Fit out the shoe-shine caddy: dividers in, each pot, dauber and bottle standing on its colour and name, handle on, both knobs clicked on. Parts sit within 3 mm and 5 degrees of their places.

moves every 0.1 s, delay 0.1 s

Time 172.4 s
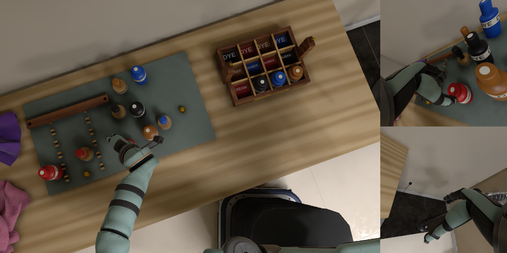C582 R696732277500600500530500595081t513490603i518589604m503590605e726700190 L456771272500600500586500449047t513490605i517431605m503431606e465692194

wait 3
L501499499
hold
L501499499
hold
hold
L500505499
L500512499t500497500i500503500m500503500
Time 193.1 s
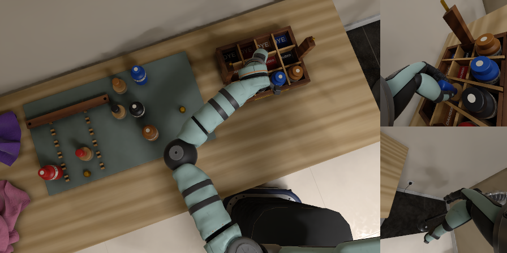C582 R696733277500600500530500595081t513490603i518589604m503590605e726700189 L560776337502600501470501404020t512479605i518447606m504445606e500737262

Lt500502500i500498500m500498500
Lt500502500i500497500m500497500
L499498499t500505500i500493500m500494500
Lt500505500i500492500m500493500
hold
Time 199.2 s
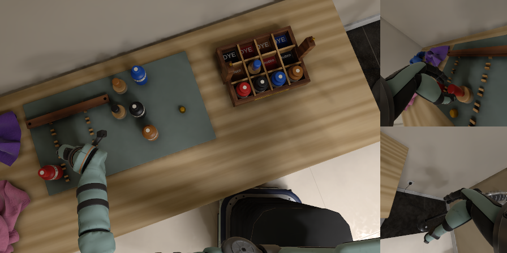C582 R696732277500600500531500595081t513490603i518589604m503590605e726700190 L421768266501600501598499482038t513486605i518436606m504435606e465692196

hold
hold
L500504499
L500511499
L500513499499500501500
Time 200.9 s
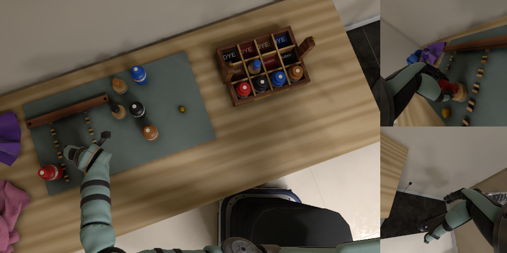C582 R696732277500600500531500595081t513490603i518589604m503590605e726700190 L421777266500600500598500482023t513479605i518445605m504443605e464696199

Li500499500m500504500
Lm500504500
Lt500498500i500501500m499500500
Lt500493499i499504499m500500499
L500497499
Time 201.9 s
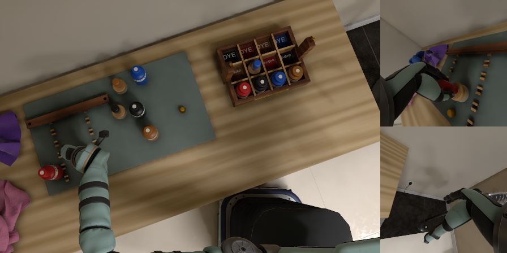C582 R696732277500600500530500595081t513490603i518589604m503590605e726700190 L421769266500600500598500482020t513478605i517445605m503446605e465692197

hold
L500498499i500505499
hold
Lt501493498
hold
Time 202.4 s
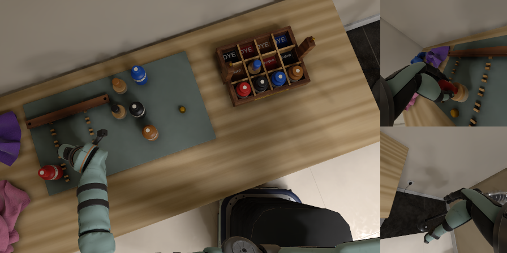C582 R696732277500600500530500595081t513490603i518589604m503590605e726700190 L421767266500600500598500482020t512478605i518446605m503446605e465693196

L500493499
L500484499
L501479499m500503500
L501480499m500503499
L503477500500501500500
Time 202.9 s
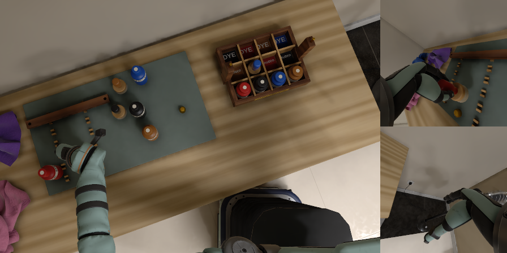C582 R696732277500600500531500595081t513490603i518589604m503590605e726700190 L421761266500600500598500482019t513478604i518446605m503446605e466691194

L506469503
L515465509500502500500t500492498i500505498
L527466515500504500500
L537473521500505500500
L543483526500505500500
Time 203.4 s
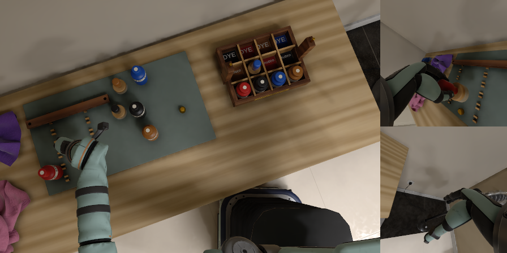C582 R696732277500600500531500595081t513490603i518589604m503590605e726700190 L430745271500600499597500477019t512478604i518446605m503447605e467689193

L545489528500505500500
L545492528500505499500
L545492528501506499500
L546492528501506500500
L547491527500506500500e498521536
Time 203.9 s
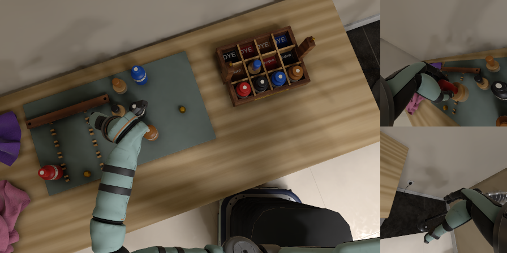C582 R696732277500600500530500595081t513490603i518589604m503590605e726700190 L454740287500600500594500467019t512478604i518446605m503447605e464698207

L546492528500507499500
L546491528500507499500
L546492527500507500500
L546492528501507500500
L546492528500507500500
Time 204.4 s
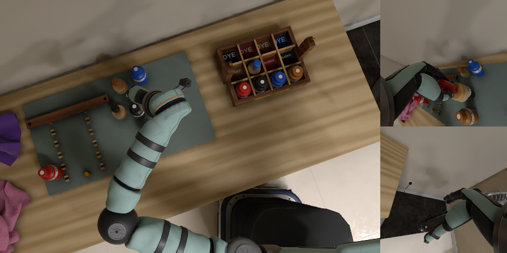C582 R696733277500600500531500595081t513490603i518589604m503590605e726700190 L480736303500600500589500455019t512478604i518446605m503447605e468707229

L546491526500507500500
L546491525501507499500
L547492524501508499500
L547492523501508500500
L548491522501507500500
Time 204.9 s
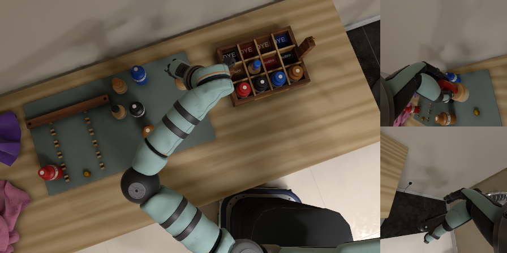C582 R696733277500600500531500595081t513490603i518589604m503590605e726700189 L506732318500600500582500443019t512478604i518446605m503447605e482707249

L549491521500507500500
L549492520500507499500e537503529
L549492518501507499500
L550492517501506500500
L551491515501506500500
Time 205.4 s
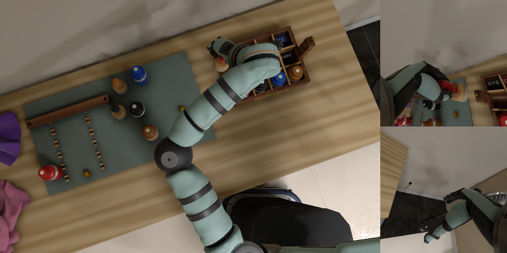C582 R696733277500600500531500595081t513490603i518589604m503590605e726700189 L533728330500600499574499433019t512478604i518446605m503447605e503706264

L551492514501506499500
L551493513501506499500
L550499513501506500500e549505512
L547508512501505500500e548510510
L539522510501504499500
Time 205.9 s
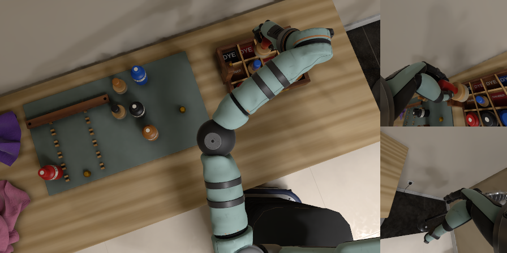C582 R696733277500600500531500595081t513490603i518589604m503590605e726700189 L562726339500600500567500425019t512478604i518446605m503447605e529706272

L528535507501504499500
L516537504501504500500
L506531501t502492498i499505499m501503499
L501525499500501499500
L499521499500501499500
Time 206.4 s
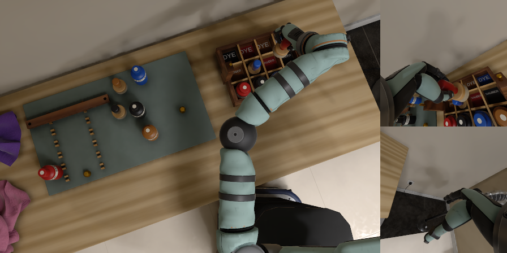C582 R696733277500600500530500595081t513490603i518589604m503590605e726700189 L574744342500600500562500422019t513478604i518446605m503447605e534716273

L499524499
L499532498
L498533498
L498526499
L499516499
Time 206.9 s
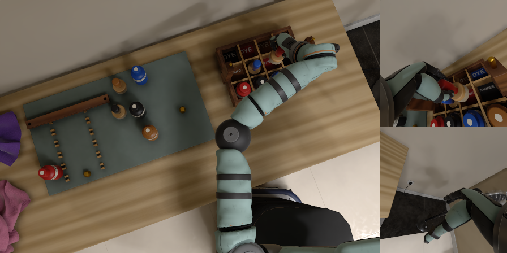C582 R696733277500600500531500595081t513490603i518589604m503590605e726700189 L574760342501600500562500421019t513478604i518446605m504447605e533725273

L499506498
Lt500492498
hold
hold
hold
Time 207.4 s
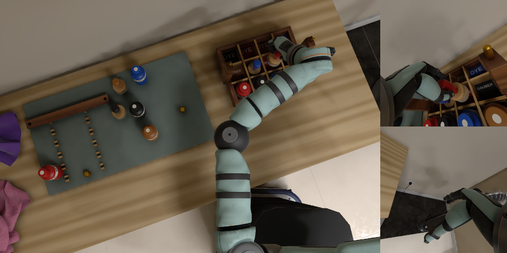C582 R696733277500600500530500595081t513490603i518589604m503590605e726700189 L574763342501600500562500421019t513478604i518446605m504447605e532726273

hold
L498498498
hold
L498498498
hold
hold
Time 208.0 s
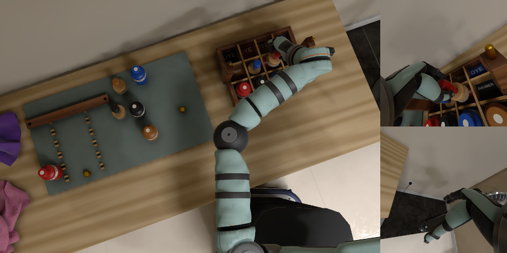C582 R696733277500600500530500595081t513490603i518589604m503590605e726700189 L573763342501600500562499421019t513478604i518446605m504447605e532726272

L499503498501500501500t499492499
L500508497501500502500
L500512497
L499516498
L498519499
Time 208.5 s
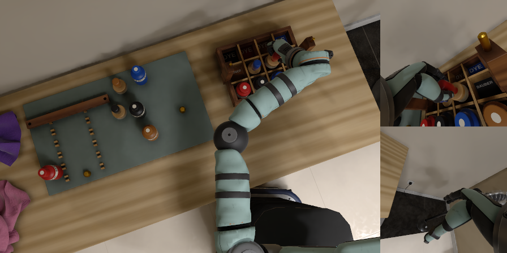C582 R696733277500600500531500595081t513490603i518589604m503590605e726700189 L573769342499600501562501421019t512478605i518446605m504447605e532729272

L499519499
L499514499
L499509498t501494498i500504499m500502499
L499504498t500498500i500501500m500501500
Lt500501500i500499500m500499500
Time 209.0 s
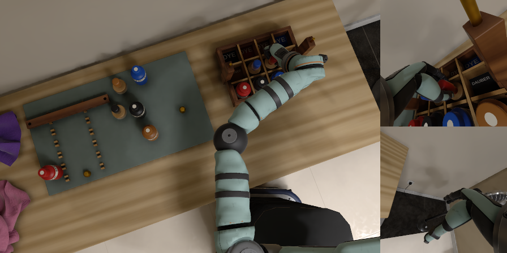C582 R696733277500600500530500595081t513490603i518589604m503590605e726700189 L573776342499600501562501421020t512478605i518446605m504446605e532733272

Lt500502500i500499500m500499500
Lt500502500i500498500m500498500
Lt500502500i500497500m500497500
Lt500505500i500494500m500494500
Lt501505500i500493500m500493500
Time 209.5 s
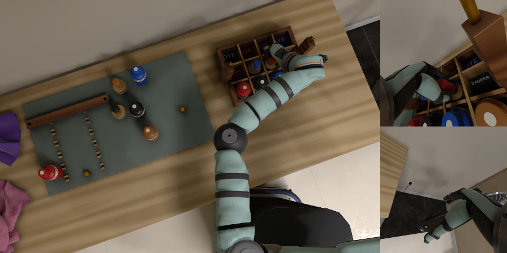C582 R696733277500600500530500595081t513490603i518589604m503590605e726700189 L573777342499600501562501421027t512481605i518442605m504442605e533733272

Lm500494500
hold
hold
hold
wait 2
L499488498
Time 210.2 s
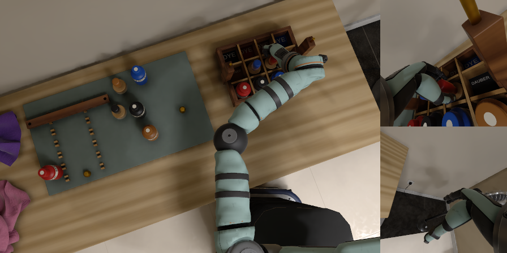C582 R696733277500600500530500595081t513490603i518589604m503590605e726700189 L573777342499600501562501421036t513485605i518436605m504437605e533733272

L499477498
L499471498
L499469498
L498473499
L498478499e501487501
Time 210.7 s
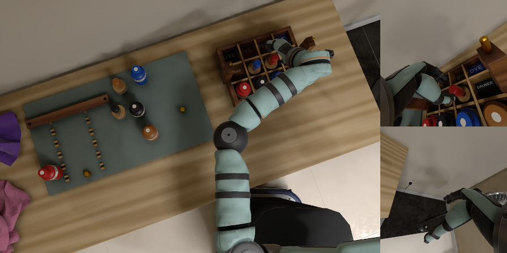C582 R696733277500600500531500595081t513490603i518589604m503590605e726700189 L573763342499600501562501421036t513485605i518436605m504437605e532727272

L495473497500501500500e497484501
L490465495t500501500i500499500m500499500
L478463491500501500500
L469466488500502500500
L467476489500502500500
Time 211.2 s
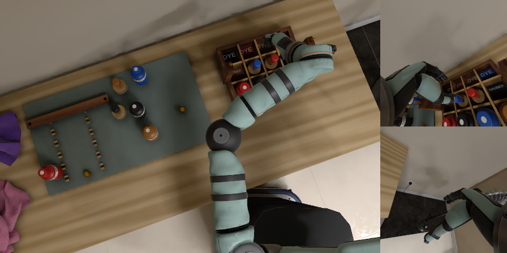C582 R696733277500600500530500595081t513490603i518589604m503590605e726700189 L565746339499600501560502420038t513486605i518436605m504436605e523718272

L470486490
L476492491500501500500
L479495492
L472496490499501500500
L462496487499502500500
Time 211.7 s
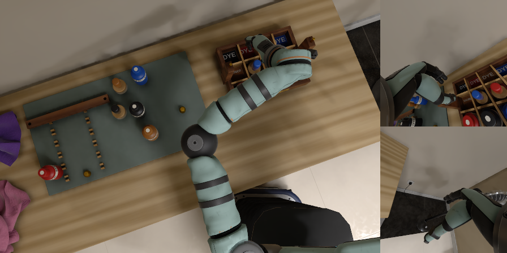C582 R697733277499600500530500595081t513490603i518589604m503590605e726700189 L551742334499600501558502418038t513486605i518436605m504436605e508717268

L454497484500503500500
L450498483500503500500
L448499483499503500500
L448500483499503500500
L449502483499503500500
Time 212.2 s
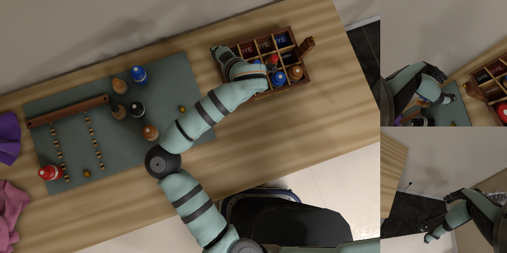C582 R696733277500600500530500595081t513490603i518589604m503590605e726700189 L524742325499600501553501415038t513486605i518436605m504436605e485719253

L449504482500503500500
L449505482500503500500e470505464
L450506483499503500500
L450508483499502500500
L450509483500502500500
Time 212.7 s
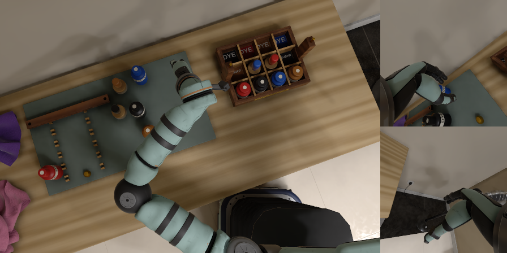C582 R696732277500600500530500595081t513490603i518589604m503590605e726700189 L496746316500600501548501412038t513486605i518436605m504436605e469719233

L450509483500503501500
L450508483500503501500
L450508483500502500500
L450509483500502500500
L451509483500502500500
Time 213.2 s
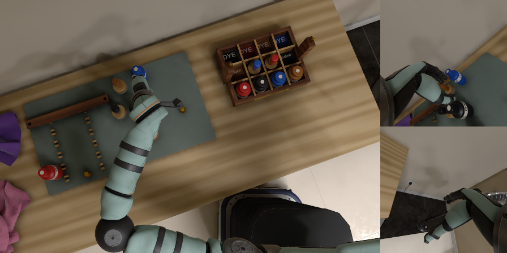C582 R696732277500600500530500595081t513490603i518589604m503590605e726700189 L468752307499600501543501410038t513486605i518436605m504436605e462710213

L452510483500502500500
L458513486500502500500
L467517489
L480519493500501500500
L491519496
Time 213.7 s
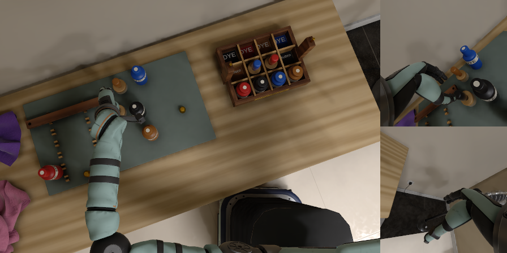C582 R696732277500600500531500595081t513490603i518589604m503590605e726700190 L448761301500600501540501409038t513486605i518436605m504436605e462704206

L498517498
L500513498
L501507498
hold
hold
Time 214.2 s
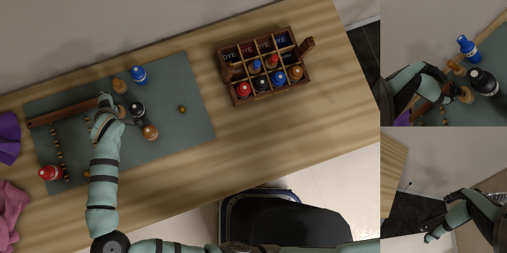C582 R696732277500600500530500595081t513490603i518589604m503590605e726700190 L447767301500600501540501409038t513486605i518436605m504436605e462707207

hold
hold
hold
L502498499
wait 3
L500505499
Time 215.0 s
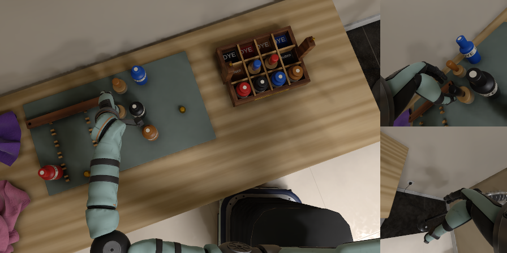C582 R696732277500600500530500595081t513490603i518589604m503590605e726700190 L447767301500600501540501408038t513486605i518436605m504436605e462707207

L501511499
L501514499
L500515499t500497500i500503500m500503500
L500514498t500495500i500502500m500501500
L501511498t501491498i500505499m500502499
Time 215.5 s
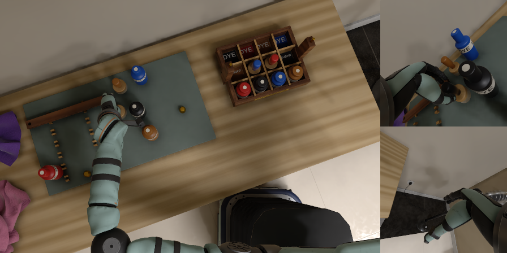C582 R696732277500600500530500595081t513490603i518589604m503590605e726700190 L447775301500600501540501408034t513484605i518437605m504437605e461711207

L501506499t500498500i500501500m500501500
Lt500501500i500501500
Lm500501501
Lt500499500i500502500m500502500
Lt500495500i500505500m500505500
Lm500505500
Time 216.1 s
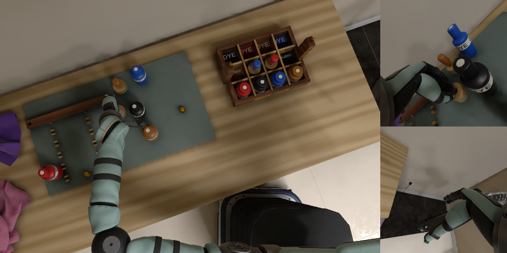C582 R696732277500600500531500595081t513490603i518589604m503590605e726700190 L448777301500600501540501408029t513481604i518440605m504439605e461713208

Lt500496500i500505500m500505500
Lt500496500i500505500m500505500
Lt500501500i500501500m500505500
Lt500497499i500501499m500500499
Lt500493498i500503499m500501499
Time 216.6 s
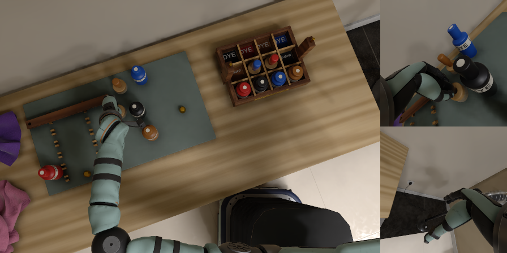C582 R696732277500600500531500595081t513490603i518589604m503590605e726700190 L448777301500600501540501408021t513479605i518445605m504445606e461713208

L500497498t500491498m500500499
L500488498t500494499
L501478499i499504499m500502499
L501475499m500503499
L501478499t501495499
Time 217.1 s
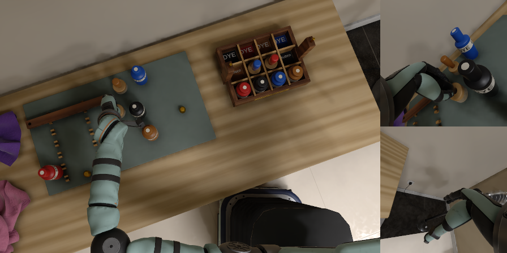C582 R696732277500600500530500595081t513490603i518589604m503590605e726700190 L448771301500600501540501409020t513477604i518445605m503444605e461708207

L501486499
hold
hold
hold
hold
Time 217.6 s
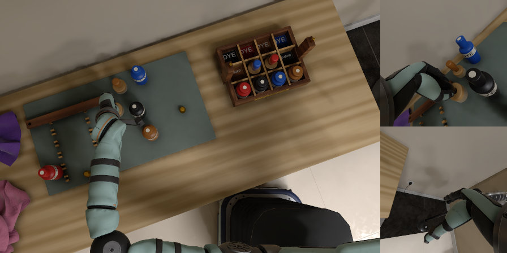C582 R696732277500600500531500595081t513490603i518589604m503590605e726700190 L448767301500600501540501408020t513477604i517445605m503444605e462707207

L500488498
L500478498
L501477499
L501479499
L502476500
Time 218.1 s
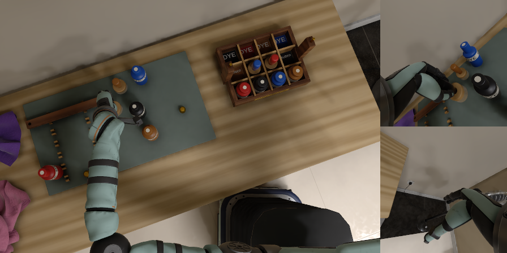C582 R696732277500600500531500595081t513490603i518589604m503590605e726700190 L448758301500600501540501408020t513477604i517445605m503444605e463702206

L504470502
L512465506
L522464511500501500500
L533473517
L541485523t500493498i500505499
